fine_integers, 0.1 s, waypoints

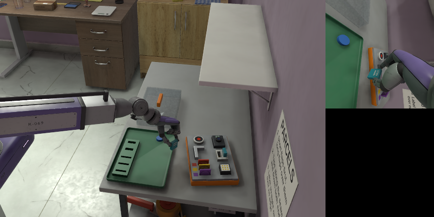R 651 339 90, 37 -33 -87, 65 76 -1, 9, tips 15 26 122, 15 68 123, 7 32 70, -8 28 65, -17 31 57. Base. Camera 752 -658 997, -12 80 -59, 99 15 0
65119,33884,9033,9141,24850,-2519,874,1488,2599,12169,1496,6756,12284,712,3188,7021,-765,2814,6470,-1686,3101,5695,0,0,0

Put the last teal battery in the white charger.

72031,33694,9750,4900,25815,-1346,0,1925,6235,10461,2199,3036,10881,702,3179,6993,-779,2816,6335,-1640,3109,5761,5,-58,-1
